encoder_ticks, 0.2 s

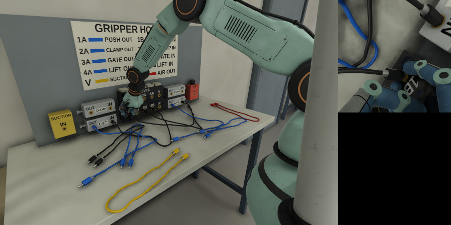R joints -11 47 82 -19 19 28, 668 114 63, 44 0 -90, 90 -1 44, 32, tips 0 29 102, 20 11 146, -17 12 147. Torso joints 281. Base. Camera -104 485 413, 72 -58 -37, -63 -77 -1
1922,2587,2977,1828,2263,2367,32,0,29,102,20,11,146,-17,12,147,281,0,0,2048

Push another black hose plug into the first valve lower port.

1920,2573,3013,1794,2240,2401,37,0,29,102,20,11,146,-24,16,146,281,0,0,2048
